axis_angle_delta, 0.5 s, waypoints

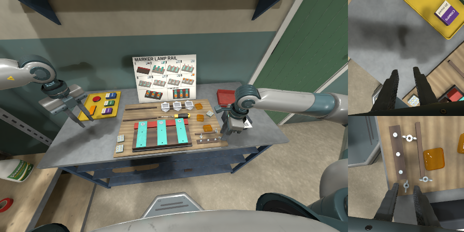R 428 -304 52, 0 0 -100, 96 -28 0, 33. L 517 367 148, 0 0 -100, 78 -62 0, 33. Base. Camera 132 -9 582, 65 -7 -75, -11 -99 0

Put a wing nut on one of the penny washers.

right position: 0.1 0.0 -1.4; gripper: 1.3
left position: 0.0 0.0 0.0
base: 0.0 0.0 0.0
